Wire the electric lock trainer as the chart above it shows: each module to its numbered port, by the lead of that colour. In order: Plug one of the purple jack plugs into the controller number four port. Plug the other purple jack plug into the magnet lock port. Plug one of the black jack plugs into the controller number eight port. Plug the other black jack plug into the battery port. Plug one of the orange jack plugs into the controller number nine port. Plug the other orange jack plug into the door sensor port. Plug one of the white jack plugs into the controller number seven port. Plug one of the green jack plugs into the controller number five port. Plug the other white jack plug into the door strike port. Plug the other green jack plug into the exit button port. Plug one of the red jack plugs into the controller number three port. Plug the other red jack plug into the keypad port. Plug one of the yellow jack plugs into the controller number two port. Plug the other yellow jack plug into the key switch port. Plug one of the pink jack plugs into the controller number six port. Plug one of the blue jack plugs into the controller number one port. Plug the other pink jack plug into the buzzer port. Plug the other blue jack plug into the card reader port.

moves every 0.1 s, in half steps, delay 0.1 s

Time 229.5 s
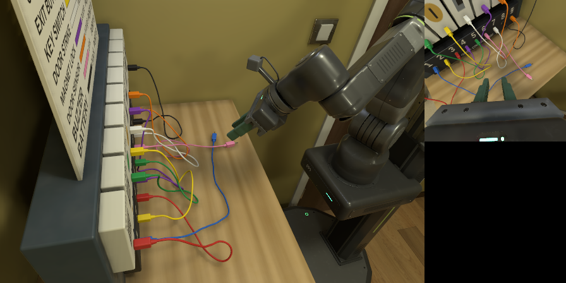C542 R518611385449581527548500588028e618524412

R494496554502580499500
R496500552502582499500
R495500551502580499500
R495504548502580499500
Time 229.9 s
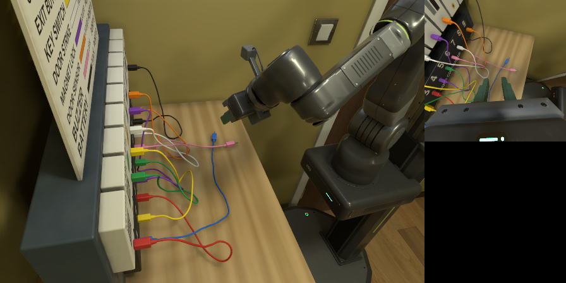C542 R517611396473581552589500546028e607527404

R496506545502580499500
R496510542502580499500
R496512542502580499500
R498514541502580499500
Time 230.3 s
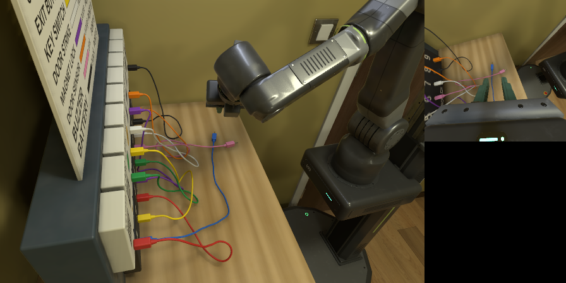C542 R516613404504581558600499495028e595531400

R498516541502578499500
R499522540502578499500
R501532539502578499500
R502552538502574499500
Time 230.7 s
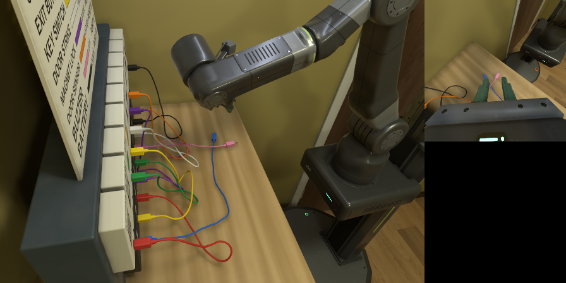C542 R515618414540580544575499434028e576538402

R505572534500566500500
R509596523501544502500
R511606512501520502500
R512590503
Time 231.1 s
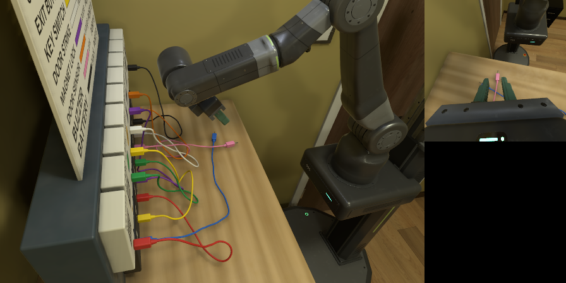C542 R516638419553580528548499412028e565545405

R508564501
R504538499
R502520499
R503506500
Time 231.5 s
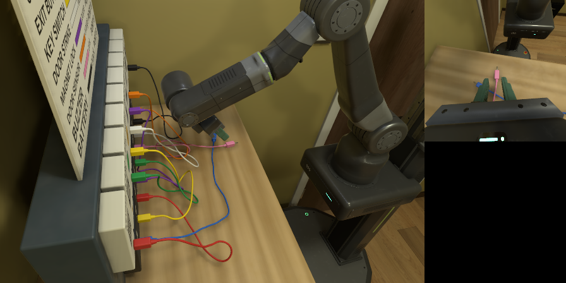C542 R517647419553580528548499412028e562547404

R503502500
hold
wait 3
R503498498
hold
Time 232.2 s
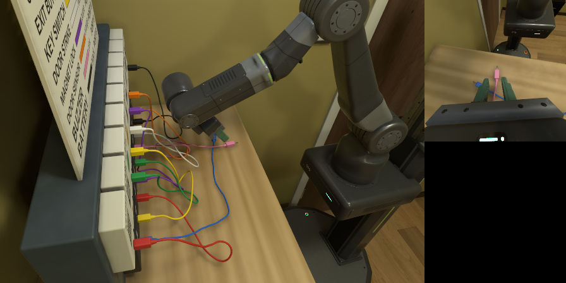C542 R517648419553580528548499412028e562548404

hold
hold
R507506503
R514514505
R521526509500498500500
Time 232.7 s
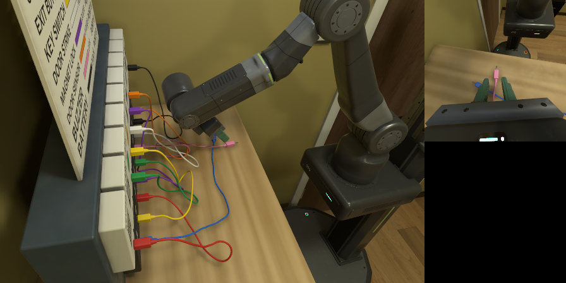C542 R517649419553580528548499413028e562548404

R527534510
R527534510500498500500
R523526508500498500500
R514516505
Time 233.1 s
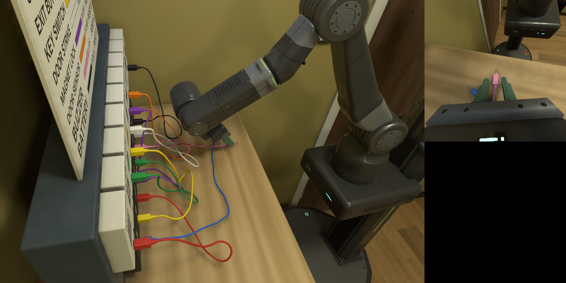C542 R522655421552580529549499413028e561548404

R507508503
hold
hold
R503498500
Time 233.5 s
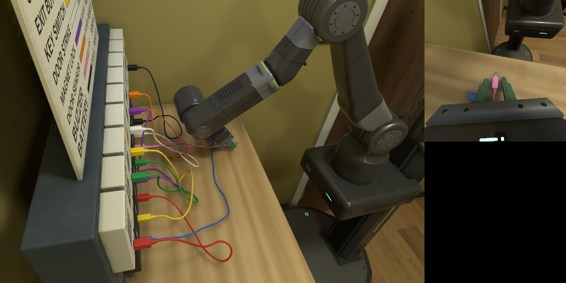C542 R524658422552580529550499413028e561548404

hold
R503498500500500500472
hold
hold
R502500499
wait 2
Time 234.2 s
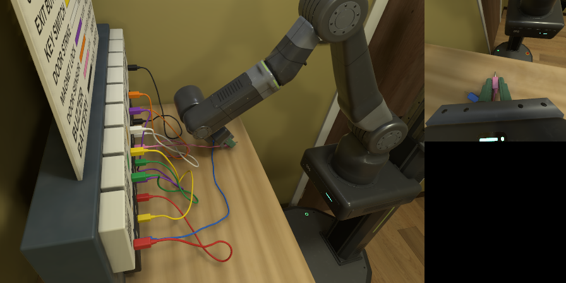C542 R524658422552580529550499413013e561548404

hold
hold
R503492500
R504482502500498500500
R513464508500494500500
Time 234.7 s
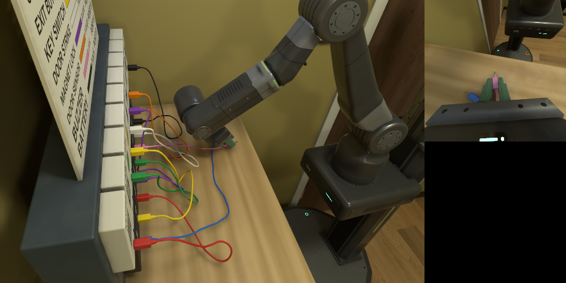C542 R524657421552580530550499413013e562547404

R526448518500488500500
R547434535500478500500
R565428549500466500500
R556428553500448500500
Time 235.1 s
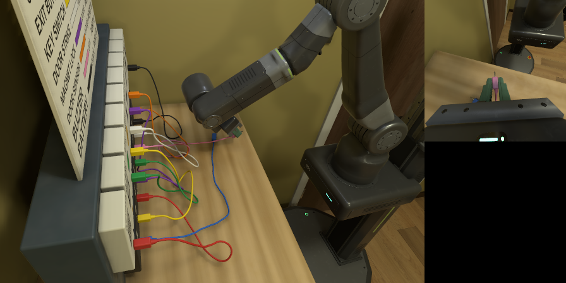C542 R529647426549580534558499418013e571541406

R532432548500432500500
R501440539500424500500
R478448528500422500500
R464454521500422500500
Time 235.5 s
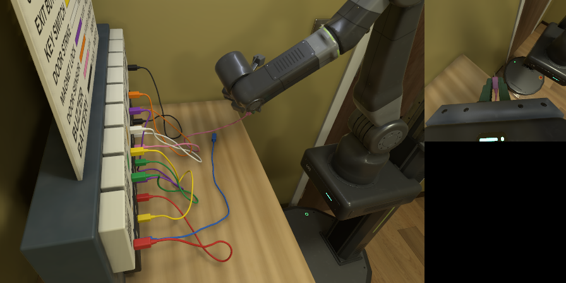C542 R536631437525581554592499460013e596529411

R453458517500422500500
R446460514500422500500
R441462510500422500500
R434464508498422501500
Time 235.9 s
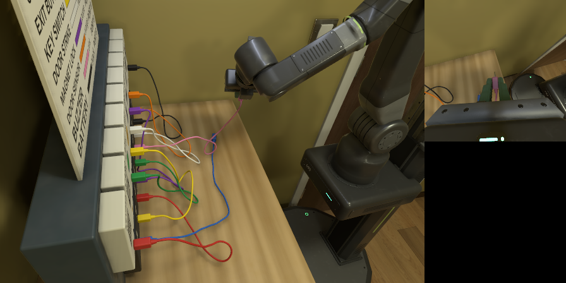C542 R526624440496581559599498510013e605526413

R429468504498422501500
R422470502498424501500
R418472500498426501500
R420474499498430501500
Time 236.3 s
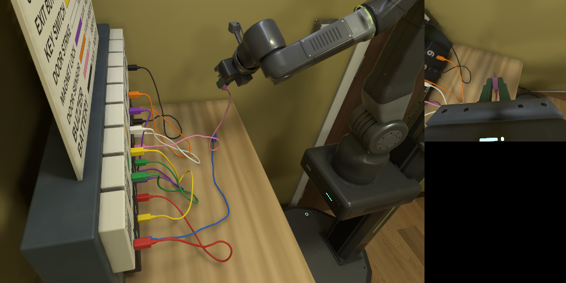C542 R509616441462581544573498568013e611525417

R424476498498434504500
R428480495498440504500
R430482496498446501500
R433482496500448500500
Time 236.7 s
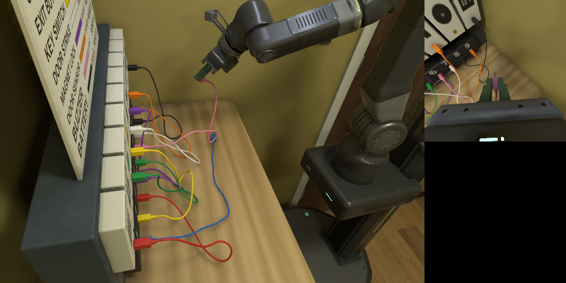C542 R495612440446581523539500592013e609525418

R435484495500450500500
R431484493500448500500
R421484490500448500500
R406492486498456501500
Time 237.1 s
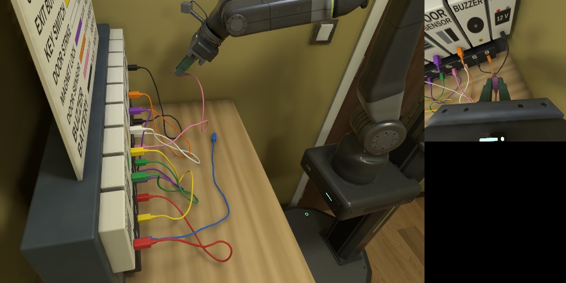C542 R478608439442581498497500600013e594529421

R398502482498468501500
R416518482500482500500
R442530485
R470524489
